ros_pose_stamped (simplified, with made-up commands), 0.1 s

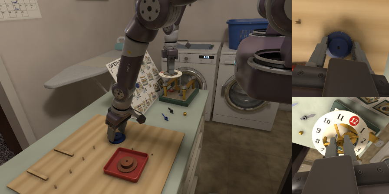R 463 -255 173, 0 0 -100, 59 -81 1, 17. L 542 161 32, 32 -3 -95, -10 -99 0, 54. Base. Camera 142 609 478, 44 -78 -44, -88 -46 -6
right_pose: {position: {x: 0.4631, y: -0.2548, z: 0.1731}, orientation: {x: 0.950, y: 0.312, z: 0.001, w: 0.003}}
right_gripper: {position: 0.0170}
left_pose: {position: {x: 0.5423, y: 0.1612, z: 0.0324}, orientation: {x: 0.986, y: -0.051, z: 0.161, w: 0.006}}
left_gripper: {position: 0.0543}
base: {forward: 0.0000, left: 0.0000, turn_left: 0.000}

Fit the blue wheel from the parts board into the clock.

right_pose: {position: {x: 0.4627, y: -0.2549, z: 0.1733}, orientation: {x: 0.950, y: 0.312, z: 0.001, w: 0.002}}
right_gripper: {position: 0.0004}
left_pose: {position: {x: 0.5419, y: 0.1632, z: 0.0327}, orientation: {x: 0.994, y: -0.060, z: 0.090, w: 0.000}}
base: {forward: 0.0000, left: -0.0001, turn_left: 0.000}
